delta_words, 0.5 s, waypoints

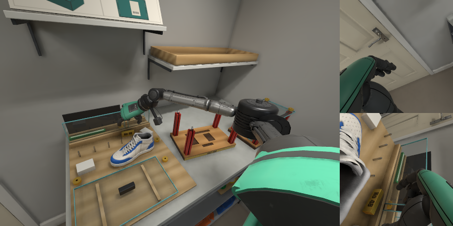R -156 403 538, -19 87 45, -93 -1 -36, 49, tips 15 3 124, 15 90 126, 6 43 74, -10 40 66, -21 39 60. L -469 121 8, 0 100 0, 66 0 -75, 96, tips 15 12 123, 21 -106 124, 4 -106 125, -13 -107 122, -28 -104 102. Base. Head -42 26. Camera 491, 5 52 85, 100 -9 0

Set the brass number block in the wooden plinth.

R left 12 down 11 away 2 tipnear 1 open 1i500500500m500501499r500500500l501500499 L right 0 B500500500
